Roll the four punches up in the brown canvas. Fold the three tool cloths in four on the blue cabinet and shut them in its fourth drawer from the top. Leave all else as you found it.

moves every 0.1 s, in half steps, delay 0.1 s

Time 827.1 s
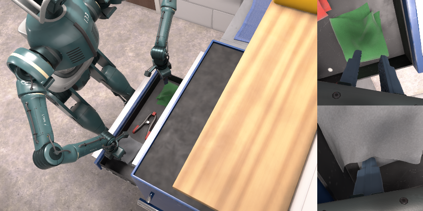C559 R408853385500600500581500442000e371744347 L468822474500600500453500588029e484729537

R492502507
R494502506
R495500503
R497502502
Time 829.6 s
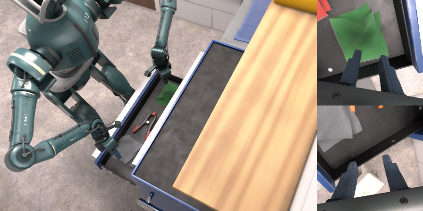C559 R416814372525593473571463439041e356727340 L468822474500600500453500588029e484729537

hold
hold
R498500501 L500498500500500500503
R491500505497498495500 L502494503501498502500
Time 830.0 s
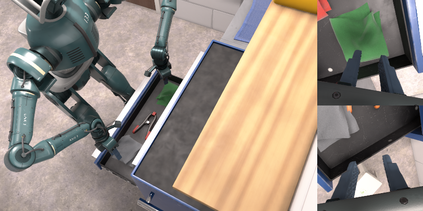C559 R416814372525593472571463440041e355727340 L468822474500600500453500588032e484729537

R480500509494494490500 L501486506499494503504
R469498514493490483500 L502476511499492505500
R459496517490488478503 L505470516500490507503
R458496520487488478500e442518508 L506468518501490506500
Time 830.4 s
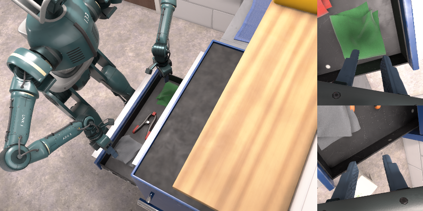C559 R409814375538587469569451447041e347729341 L468817476496600499448499586039e483726542

R458496520487488478500e441520514 L506468518501488506504
R462494518486488476500 L506466518500488507500
R463494519488486475500 L507466519500490507504
R465496523489486477500e455512515 L508468521499490505500
